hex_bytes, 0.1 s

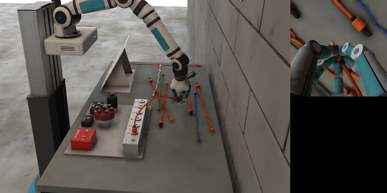R 195 752 1572, 8 95 30, -28 31 -91, 14, tips 0 -13 145, 10 -4 147, 10 12 146, -10 13 145, -12 -4 146. Base. Camera 832, 0 42 91, 100 0 0

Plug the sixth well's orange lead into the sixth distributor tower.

79888D7627277D1820FFF8008008007EB80E7EC80080080080080080081480B7F8800800800
